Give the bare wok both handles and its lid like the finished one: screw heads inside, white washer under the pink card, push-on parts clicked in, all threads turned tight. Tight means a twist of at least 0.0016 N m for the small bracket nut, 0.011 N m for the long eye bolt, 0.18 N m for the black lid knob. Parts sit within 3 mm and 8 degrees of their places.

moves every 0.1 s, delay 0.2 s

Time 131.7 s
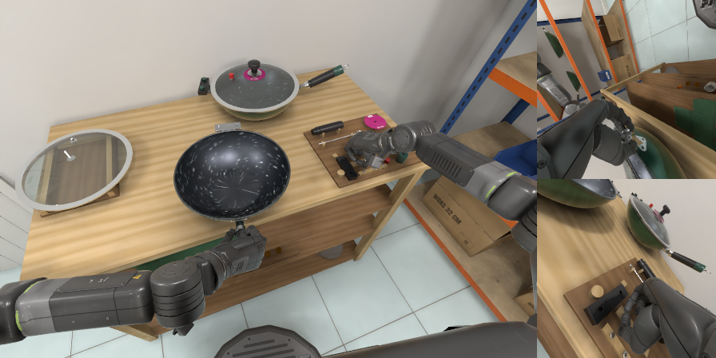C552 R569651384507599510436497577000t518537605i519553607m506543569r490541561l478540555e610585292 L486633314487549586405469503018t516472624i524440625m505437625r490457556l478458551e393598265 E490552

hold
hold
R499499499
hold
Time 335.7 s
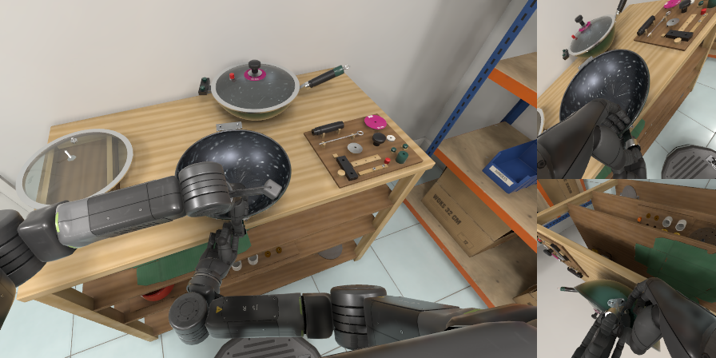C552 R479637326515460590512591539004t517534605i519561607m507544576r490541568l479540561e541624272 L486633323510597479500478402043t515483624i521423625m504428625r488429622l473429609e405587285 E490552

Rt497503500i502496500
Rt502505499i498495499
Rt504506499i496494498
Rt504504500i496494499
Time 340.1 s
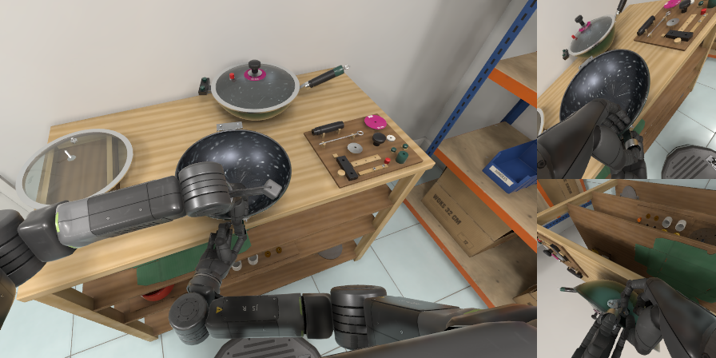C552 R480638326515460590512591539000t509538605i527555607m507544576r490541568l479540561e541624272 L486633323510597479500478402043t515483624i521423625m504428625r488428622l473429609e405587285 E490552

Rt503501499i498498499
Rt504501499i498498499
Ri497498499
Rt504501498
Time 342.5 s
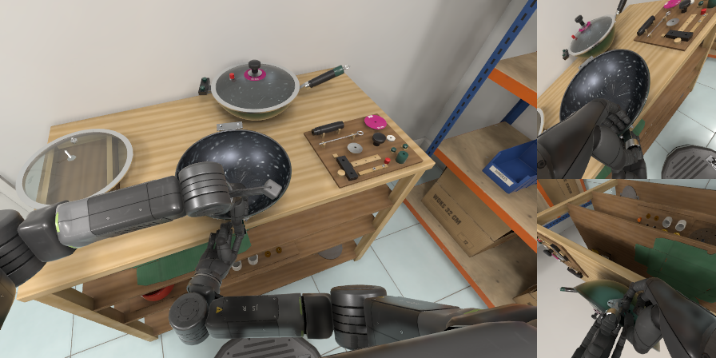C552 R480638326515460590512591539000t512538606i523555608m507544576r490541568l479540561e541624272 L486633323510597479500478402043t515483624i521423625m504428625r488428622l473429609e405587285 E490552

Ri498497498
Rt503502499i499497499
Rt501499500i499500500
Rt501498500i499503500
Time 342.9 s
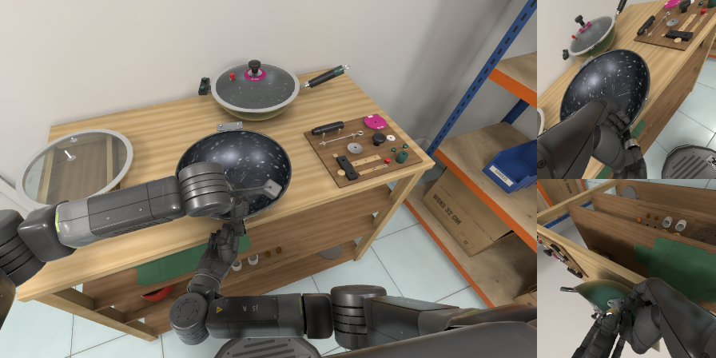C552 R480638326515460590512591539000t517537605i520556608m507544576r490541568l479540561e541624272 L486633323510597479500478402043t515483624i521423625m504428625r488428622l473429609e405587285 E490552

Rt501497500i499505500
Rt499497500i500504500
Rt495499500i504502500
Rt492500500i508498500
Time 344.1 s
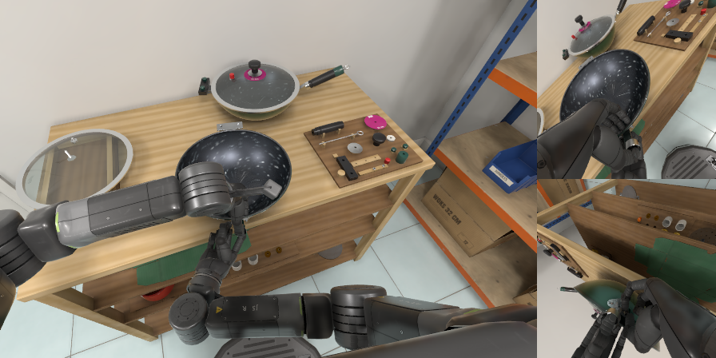C552 R479637326515460590512591539000t511539606i525553607m507544576r490541568l479540561e541624272 L486633323510597479500478402043t515483624i521423625m504428625r488428622l473429609e405587285 E490552

Rt503501499
Rt504501499i497499499
Rt504501498i497498498
Rt504502498
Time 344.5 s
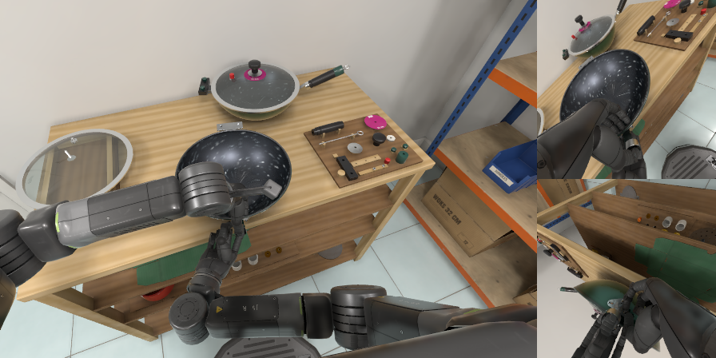C552 R480637326515460590512591539000t513539606i523555608m507544576r490541568l479540561e541624272 L486633323510597479500478402043t515483624i521423625m504428625r488428622l473429609e405587285 E490552

Rt504502498
Ri500497499
Rt501498500i499501500
Rt501497500i499505500
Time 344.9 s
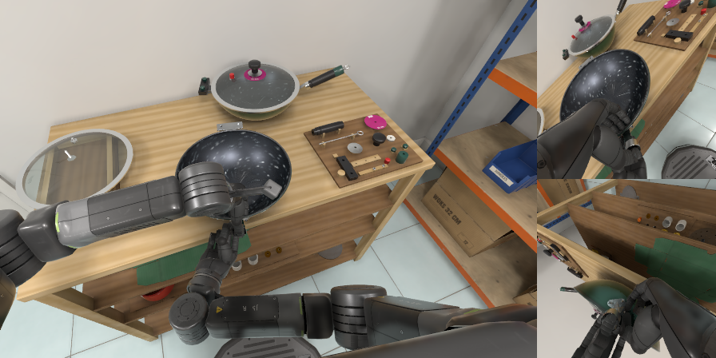C552 R480637326515460590512591539000t517537605i519556607m507544576r490541568l479540561e541624272 L486633323510597479500478402043t515483624i521423625m504428625r488428622l473429609e405587285 E490552

Rt500497500
Rt497498500i503503500
Rt493500500i507499500
Rt490501500i508497500
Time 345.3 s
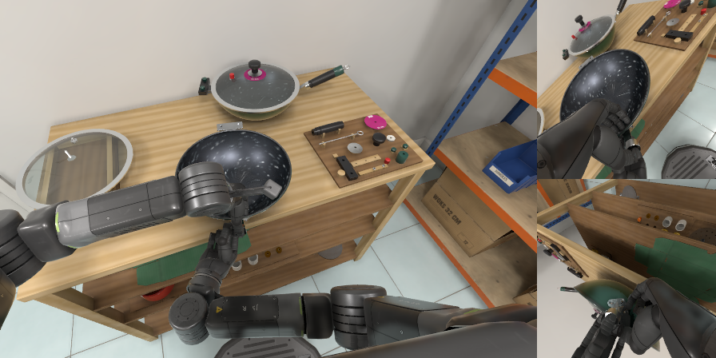C552 R479637326515460590512591539003t518535605i518560607m507544576r490541568l479540561e541624272 L486633323510597479500478402043t515483624i521423625m504428625r488428622l473429609e405587285 E490552

Rt493502500i506496500
Rt497503500i502496500
Rt502505500i498495499
Rt504506499i496494498
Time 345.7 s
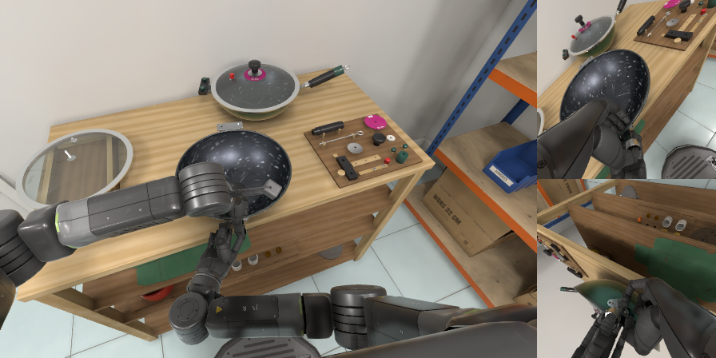C552 R479637326515460590512591539001t509535605i527558607m507544576r490541568l479540561e541624272 L486633323511597479500478402043t515483624i521423625m504428625r488428622l473429609e405587285 E490552

Rt504504499i496494498
hold
Rt503501499i498498499
Rt503501499i497499499
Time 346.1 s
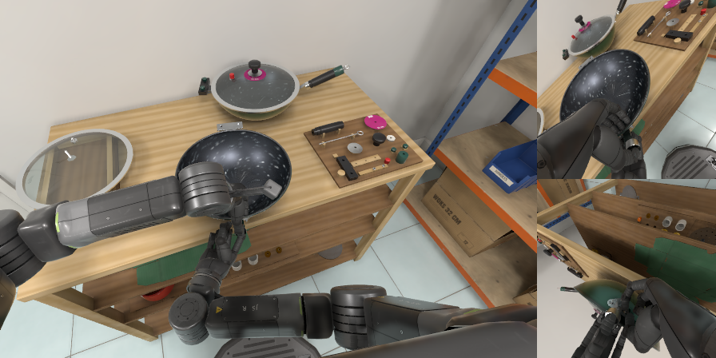C552 R479637326515460590512591539000t511539605i525553607m507544576r490541568l479540561e541624272 L486633323510597479500478402043t515483624i521423625m504428625r488428622l473429609e405587285 E490552

Rt504501499i497499499
Rt504501499i496499499
Rt504502498
Rt504502498
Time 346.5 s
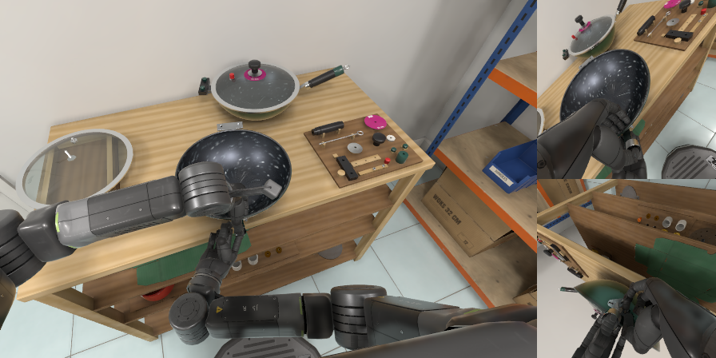C552 R480637326515460590512591539000t513538606i522555608m507544576r490541568l479540561e541624272 L486633323510597479500478402043t515483624i521423625m504428625r488428622l473429609e405587285 E490552

Rt503502499
Rt501499500i499500499
Rt501497500i499503500
Ri499505500
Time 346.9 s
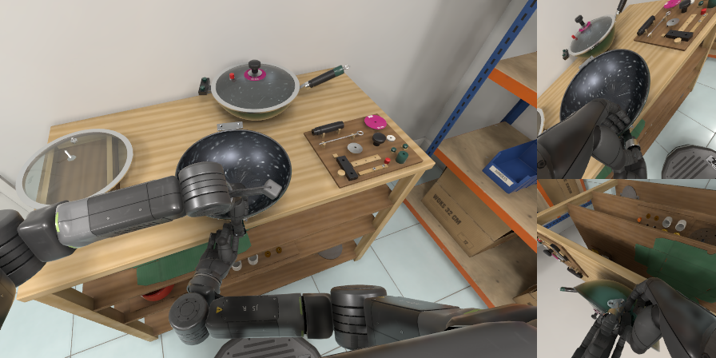C552 R480638326515460590512591539000t518537605i519556608m507544576r490541568l479540561e541624272 L486633323510597479500478402043t515483624i521423625m504428625r488428622l473429609e405587285 E490552

Rt498497500i501504500
Rt494499500i505501500
Rt491501500i508498500
Rt491502500i507496500
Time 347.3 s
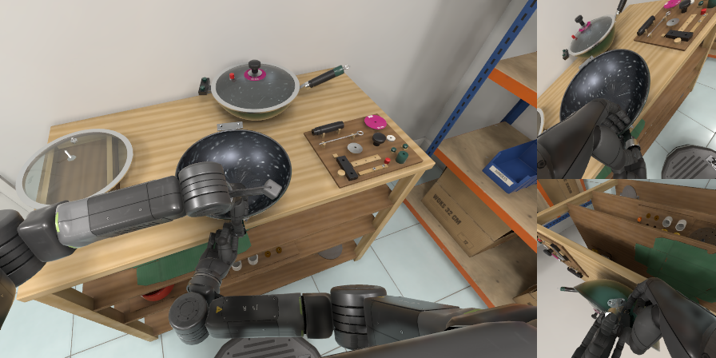C552 R479637326515460590512591539003t518534605i519560608m507544576r490541568l479540561e541624272 L486633323510597479500478402043t515483624i521423625m504428625r488428622l473429609e405587285 E490552

Rt495503500i503496499
Rt500504500i499495499
Rt504505500i497494499
Rt504505499i496495499
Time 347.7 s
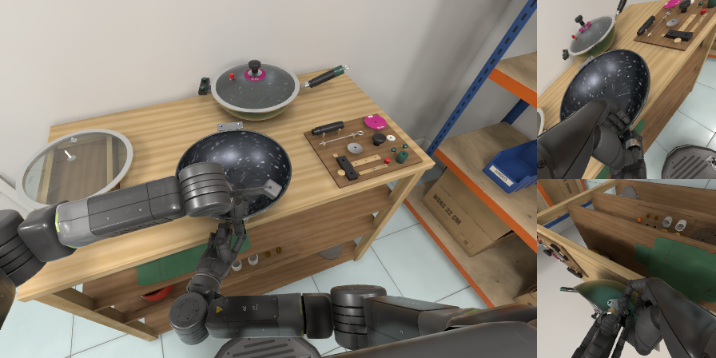C552 R480637326515460590512591539000t508536605i527558608m507544576r490541568l479540561e541624272 L486633323511597479500478402043t515483624i521423625m504428625r488428622l473429609e405587285 E490552

Rt504503499
Rt503502499i498498499
Rt503502499i498498499
Rt504501499
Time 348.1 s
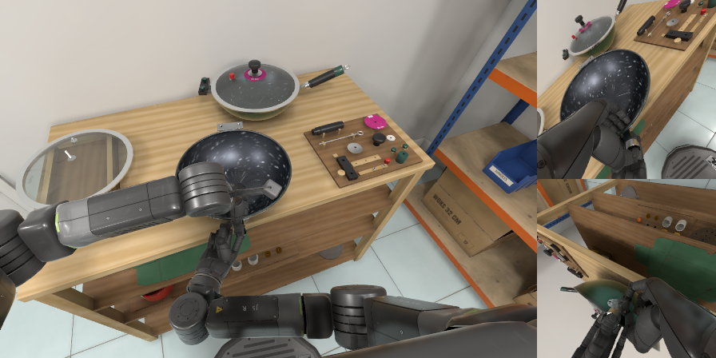C552 R480637326515460590512591539000t511539606i524554608m507544576r490541568l479540561e541624272 L486633323510597479500479402043t515483624i521423625m504428625r488428622l473429609e405587285 E490552

Rt504501498i497498498
Rt504502498i497498498
Rt504502498
hold
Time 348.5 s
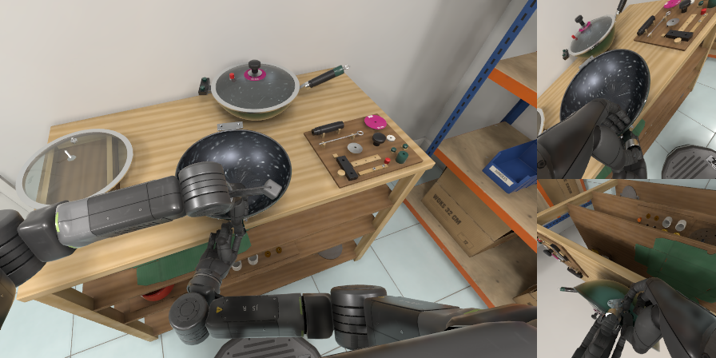C552 R480638326515460590512591539000t514538606i522555608m507544576r490541568l479540561e541624272 L486633323510597479500478402043t515483624i521423625m504428625r488428622l473429609e405587285 E490552

hold
Rt501498500i499502500
Rt501497500i499505500
Rt500497500i500505500
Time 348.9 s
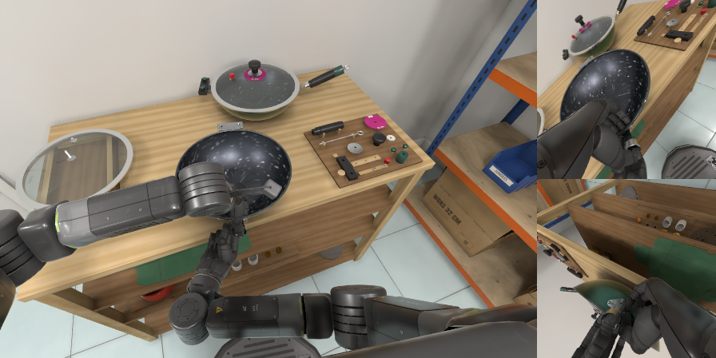C552 R480638326515460590512591539000t517537605i519556608m507544576r490541568l479540561e541624272 L486633323510597479500478402043t515483624i521423625m504428625r488428622l473429609e405587285 E490552

Rt496498500i503503500
Rt492500500i507499500
Rt491501501i508496500
Rt493502500
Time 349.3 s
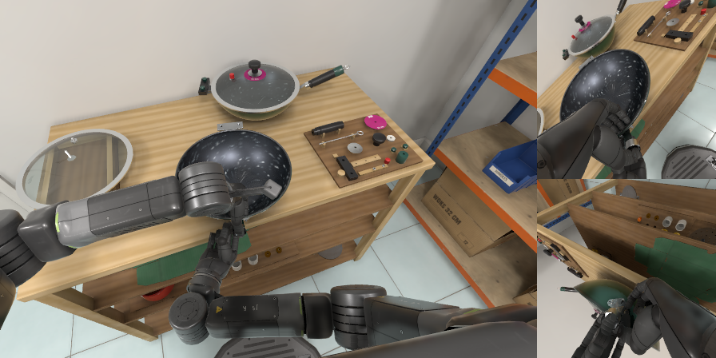C552 R479637326515460590512591539004t517534605i519561608m507544576r490541568l479540561e541624272 L486633323510597479500478402043t515483624i521423625m504428625r488428622l473429609e405587285 E490552

Rt498504500i501496499
Rt502505499i497494499
Rt505506499i496493498
Rt504503500i497495499
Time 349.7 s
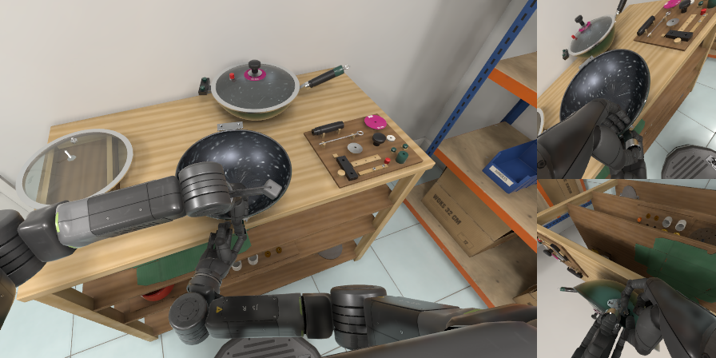C552 R480638326515460590512591539000t508536605i528557608m507544576r490541568l479540561e541624272 L486633323511597479500478402043t515483624i521423625m504428625r488428622l473429609e405587285 E490552

Ri498498499
Rt503501499i498499499
Rt503501499i497499499
Rt504501498
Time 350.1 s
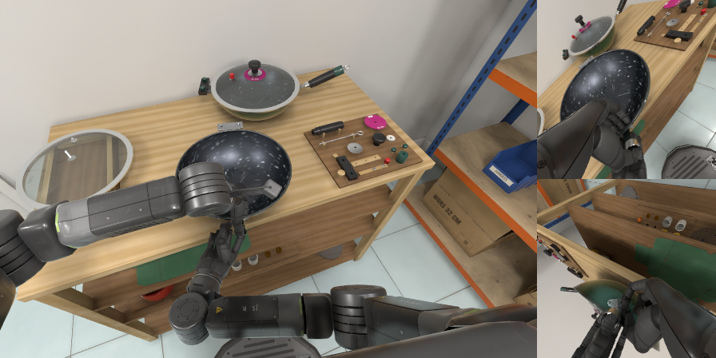C552 R480637326515460590512591539000t511539606i524553608m507544576r490541568l479540561e541624272 L486633323510597479500479402043t515483624i521423625m504428625r488428622l473429609e405587285 E490552

Rt504502498i497498498
Rt504502499i497498498
Rt504502499
hold
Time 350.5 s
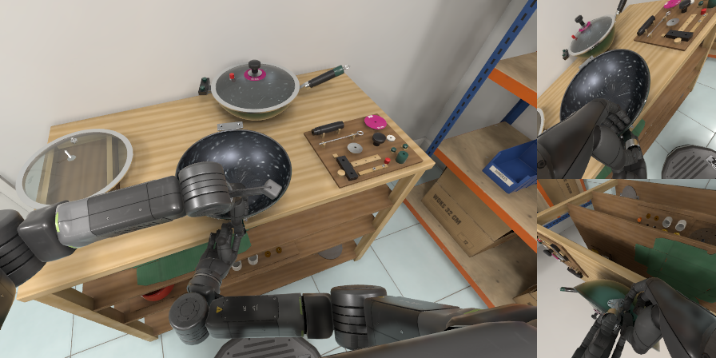C552 R480638326515460590512591539000t515538605i521555608m507544576r490541568l479540561e541624272 L486633323510597479500478402043t515483624i521423625m504428625r488428622l473429609e405587285 E490552

Rt501498500i500501500
Rt501497500i500504500
Ri499505500
Rt498498500i502503500
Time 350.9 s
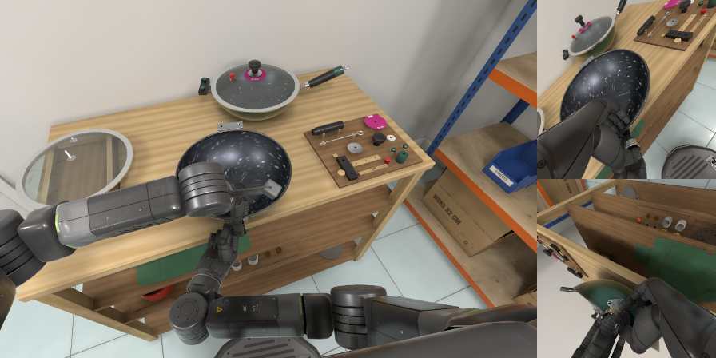C552 R480638326515460590512591539000t518537605i519556608m507544576r490541568l479540561e541624272 L486633323510597479500478402043t515483624i521423625m504428625r488428622l473429609e405587285 E490552

Rt493500500i505500500
Rt490501500i508497500
Rt491502500i507496500
Rt496503500i503496500
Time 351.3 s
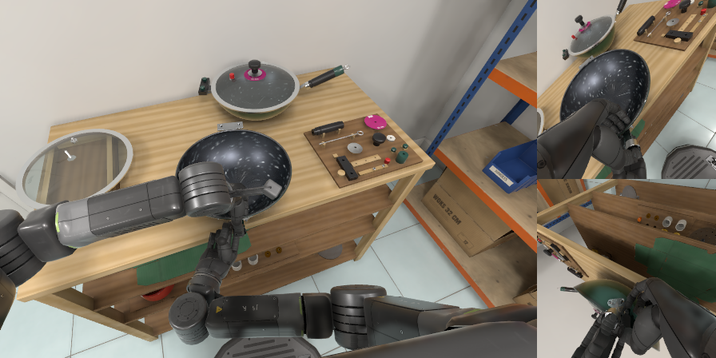C552 R479637326515460590512591539003t516534605i521560608m507544576r490541568l479540561e541624272 L486633323510597479500478402043t515483624i521423625m504428625r488428622l473429609e405587285 E490552

Rt502504499i499496499
Rt504505499i496495499
Rt505504499
hold
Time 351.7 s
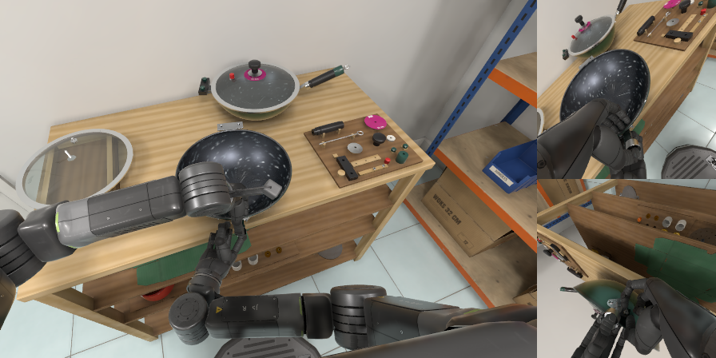C552 R479637326515460590512591539000t508537605i527555607m507544576r490541568l479540561e541624272 L486633323511597479500478402043t515483624i521423625m504428625r488428622l473429609e405587285 E490552

hold
Rt502502499i498498498
Rt503502499
Rt503501499i497498499
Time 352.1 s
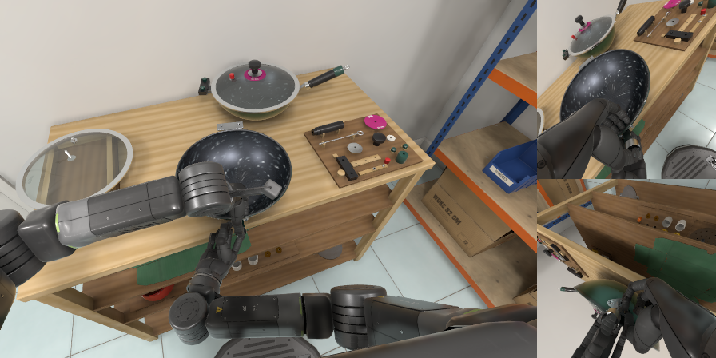C552 R480637326515460590512591539000t512539606i524554608m507544576r490541568l479540561e541624272 L486633323510597479500479402043t515483624i521423625m504428625r488428622l473429609e405587285 E490552

Rt503502498i497498498
Rt503502498
Rt503502499
Rt502502499
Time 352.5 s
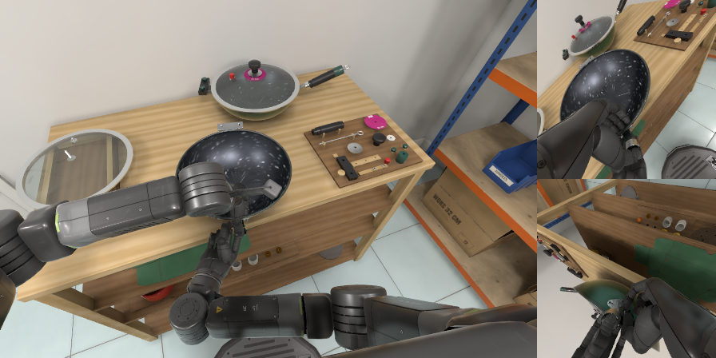C552 R480638326515460590512591539000t514538606i521556608m507544576r490541568l479540561e541624272 L486633323510597479500478402043t515483624i521423625m504428625r488428622l473429609e405587285 E490552

Rt500500499i500499499
Rt500498500i501503500
Rt499497500i501505500
Rt500497500
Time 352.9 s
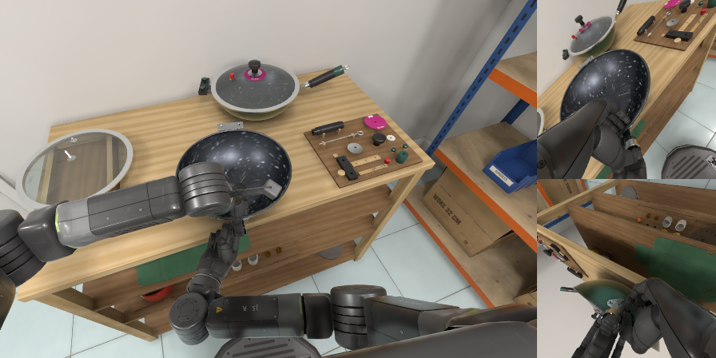C552 R480637326515460590512591539000t516537605i520556607m507544576r490541568l479540561e541624272 L486633323510597479500478402043t515483624i521423625m504428625r488428622l473429609e405587285 E490552

Ri499502500
Rt501499500
Ri498500500
Ri500501500
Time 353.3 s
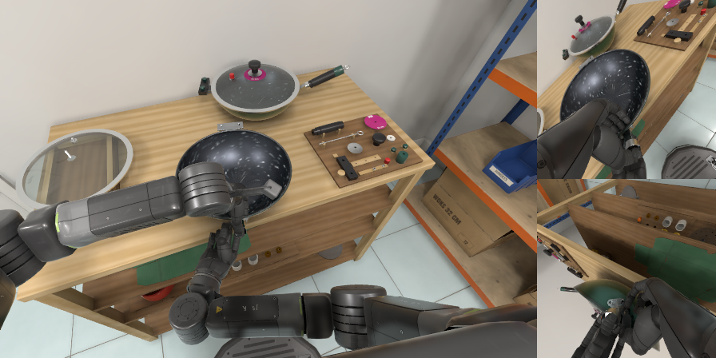C552 R479637326515460590512591539003t516534605i521561607m507544576r490541568l479540561e541624272 L486633323510597479500478402043t515483624i521423625m504428625r488428622l473429609e405587285 E490552

Rt501498501i499501500m500500499r500500499l500500499
Ri499501500m499499498r500499498l500499499
hold
hold
hold
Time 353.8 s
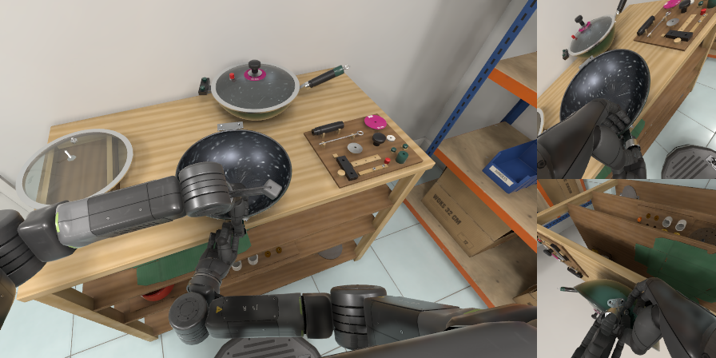C552 R479637326515460590512591539005t517533606i519562607m506544575r490540567l479540560e541624272 L486633323511597479500478402043t515483624i521423625m504428625r488428622l473429609e405587285 E490552

Rt500502500i500498500
Rt500504500i500496500
Ri500496500
Rt500503500i500495500
Ri500495500
Rt500502500i500495500
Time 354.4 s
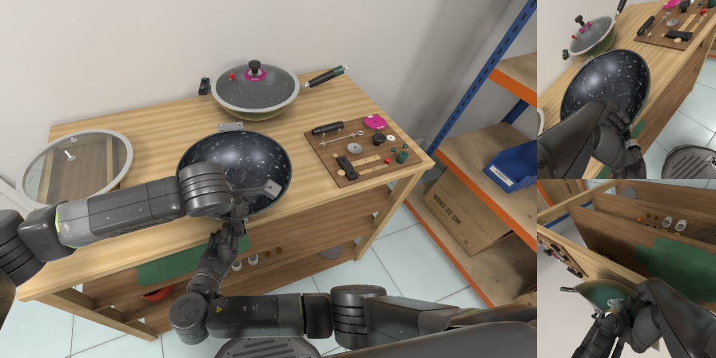C552 R480637326515460590512591539000t517536606i518558608m506543574r490540566l479539560e541624272 L486633323511597479500478402043t515483624i521423625m504428625r488428622l473429609e405587285 E490552

Rt500502500i500501500
Rt500499500i500498499l500500499
Rt501499499i501497498m500501498r500501498l500500498
Rt501500499i501496498m500500497r500500497l501500497
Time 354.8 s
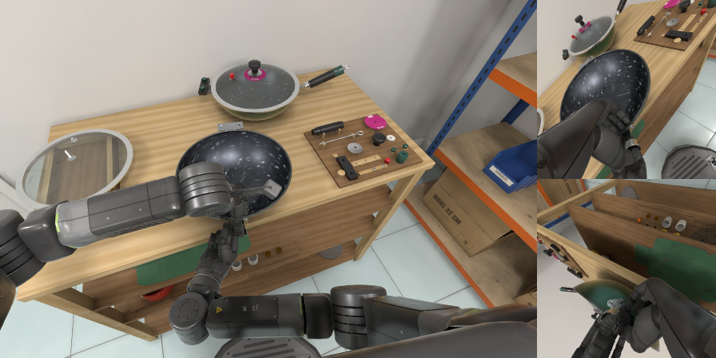C552 R480638326515460590512591539000t517537606i518556609m506543574r490540566l479539560e541624272 L486633323511597479500478402043t515483624i521423625m504428625r488428622l473429609e405587285 E490552

Rt500501499m500500497r500500497
Ri500497499m500500497r500500497l500501498
Rl500501498
Rr500501498
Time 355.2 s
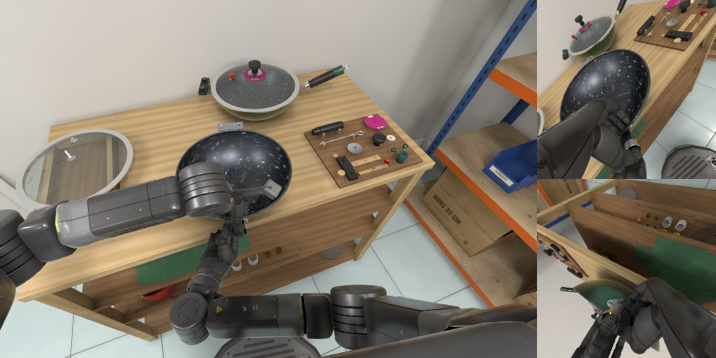C552 R480638326515460590512591539000t518537606i519556608m506543571r490540563l479539557e541624272 L486633323511597478499478402043t515484624i521423625m504428625r488428622l473429609e405587285 E490552

Rm500500499
hold
hold
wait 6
Rt500500499i500500499m500500501r500500501l500500501
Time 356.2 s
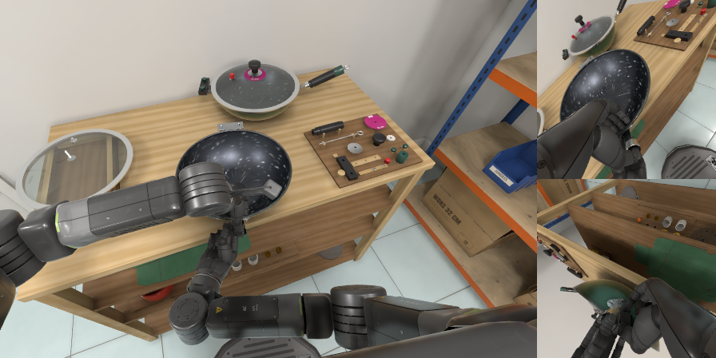C552 R480638326515460590512591539000t518537606i519556608m506543568r490541561l479540555e541624272 L486633323511597478500478402043t515484624i521423625m504428625r488428622l473429609e405587285 E490552

Rt500498500i500504500m500500503r500500502l500500502
Rt499497500i501505500r500500503
Rt496498500i504503500m500500503r500500503l500500502
Rt493500500i507499500m500500502l500500502
Rt491502500i507496500m500500502r500500502
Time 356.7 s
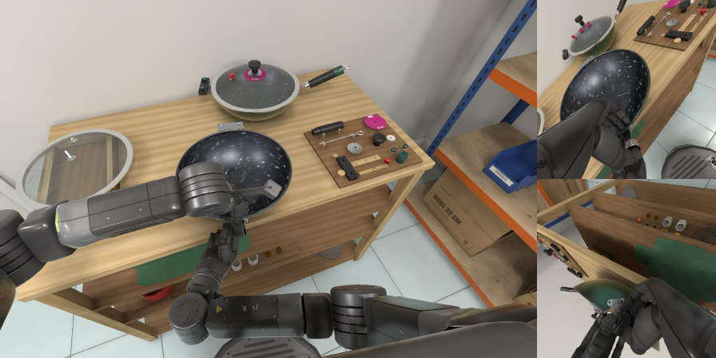C552 R479637326515460590512591539001t518535605i519559608m506543571r490541563l479540557e541624272 L486633323510597478499478402043t515483624i521423625m504428625r488428622l473429609e405587285 E490552

Rt494503500m500501502l501500502
Rt499504500i501496500
Rt503505500i498495500r500500501
Rt504505499i496494499m500500501
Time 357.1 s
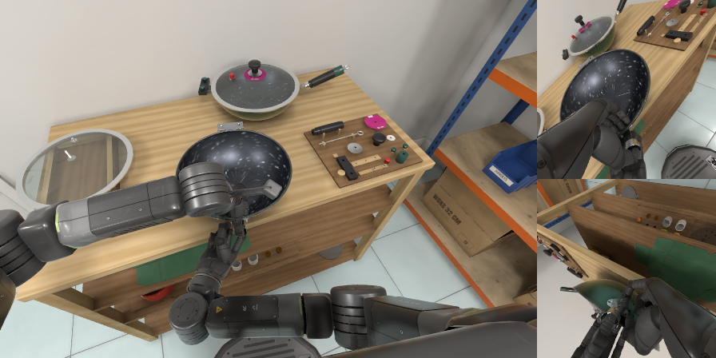C552 R479637326515460590512591539000t508536605i527557608m506544574r491541565l479540559e541624272 L486633323511597479499478402043t515483624i521423625m504428625r488428622l473429609e405587285 E490552

Rt504503499i497496499r500500501
Rt503502499i498498499m500500501l500500501
Rt503502499
Rt504501499i498499499
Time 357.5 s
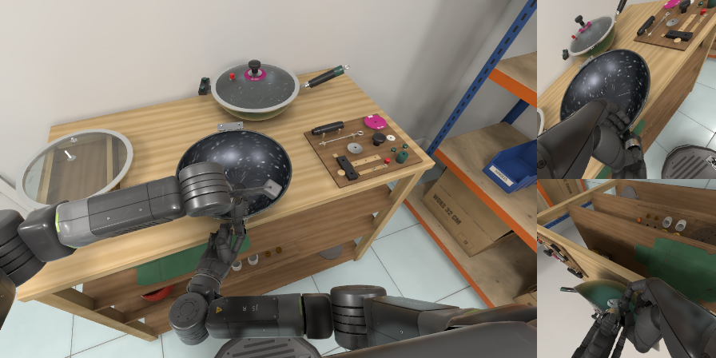C552 R480637326515460590512591539000t511539606i525553608m506544575r491541566l479540560e541624272 L486633323510597479500479402043t515483624i521423625m504428625r488428622l473429609e405587285 E490552

Rt504501499i497499499r500500501
Rt504501499i496499499
Rt504501499
Rt504502499m500500501
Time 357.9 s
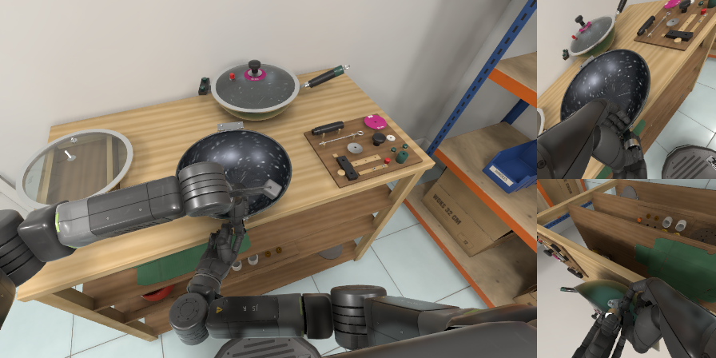C552 R480637326515460590512591539000t514539606i523554608m506544575r491541567l479540561e541624272 L486633323510597479500479402043t515483624i521423625m504428625r488428622l473429609e405587285 E490552

Ri499497498
Rt501499499i499501499
Rt501497499i499504499
Ri499504500
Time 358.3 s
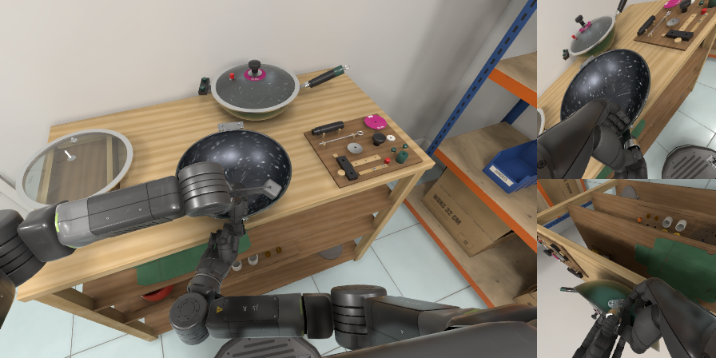C552 R480638326515460590512591539000t518537606i519556609m506544576r491541568l479540561e541624272 L485633323510597479500479402043t514483624i521423625m504428625r488428622l473429609e405587285 E490552

Rt498498500i502503500
Rt493500500i506500500
Rt490501501i509498500
Rt491502501i507496500
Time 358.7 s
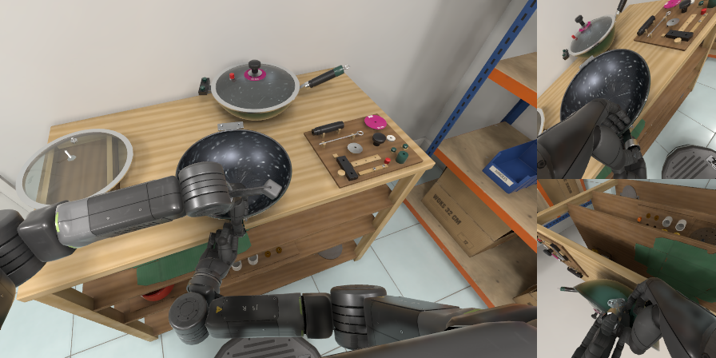C552 R479637326515460590512591539003t519534605i519560608m506544576r491541568l479540561e541624272 L486633323510597479500479402043t515483624i521423625m504428625r488428622l473429609e405587285 E490552

Rt496503500i502496500
Rt501505499i498495499
Rt504506499i496495499
Rt505504499i497496499
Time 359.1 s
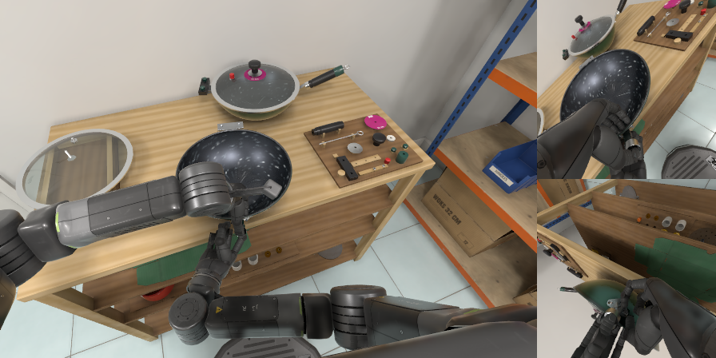C552 R479638326515460590512591539000t508536606i527556608m506544576r491541568l479540561e541624272 L486633323511597479500478402043t515483624i521423625m504428625r488428622l473429609e405587285 E490552

Rt503502500
hold
Rt502502499
Ri498498499
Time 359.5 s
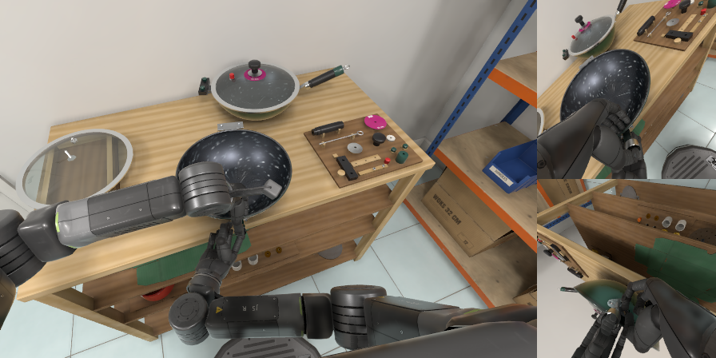C552 R480637326515460590512591539000t512540606i524553608m506544576r491541568l479540561e541624272 L486633323510597479500479402043t515483624i521423625m504428626r488428622l473429609e405587285 E490552

Rt503501499
hold
hold
Rt502502499i498498499
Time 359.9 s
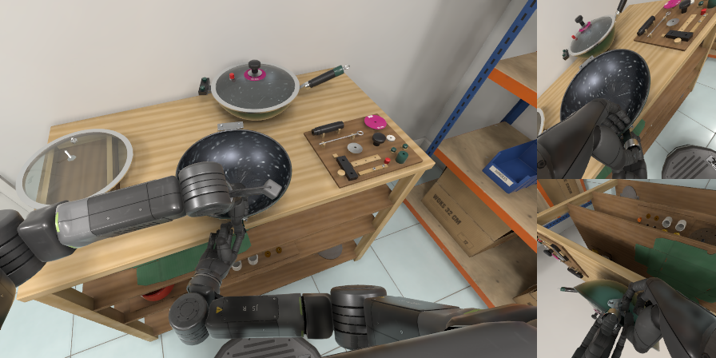C552 R480637326515460590512591539000t513539606i523553608m506544576r491541568l479540561e541624272 L486633323510597479500479402043t515483624i521423625m504428626r488428622l473429609e405587285 E490552

Rt500499500i499501500
Rt498497500i501503500
Rt498497500i503505500
Rt498497500
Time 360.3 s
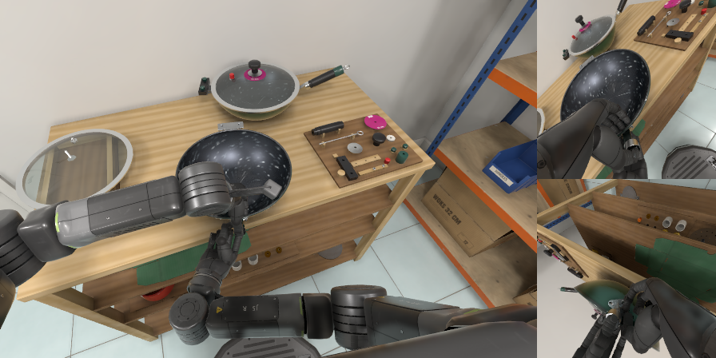C552 R480637326515460590512591539000t514538606i522554608m506544576r491541568l479540561e541624272 L485633323510597479500479402043t514483624i521423625m504428626r488428622l473429609e405587285 E490552

Rt497499500i503501500
Rt496500500i503499500
Rt496501500i503498500
Rt498502500i501498500
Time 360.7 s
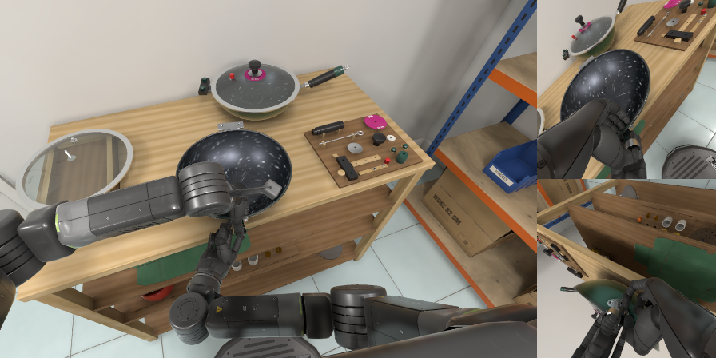C552 R479637326515460590512591539001t511535606i525558608m506544576r491541568l479540561e541624272 L486633323510597479500479402043t515483624i521423625m504428626r488428622l473429609e405587285 E490552

Rt501504500i499497500
Rt504505499i497495499
Rt505505499i496495499
hold
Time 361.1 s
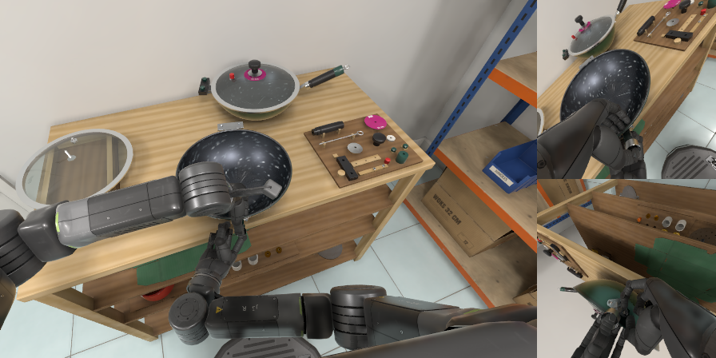C552 R479638326515460590512591539000t508537606i527555608m506544576r491541568l479540561e541624272 L486633323511597479500479402043t515483624i521423625m504428626r488428622l473429609e405587285 E490552

Rt503502499
hold
hold
hold
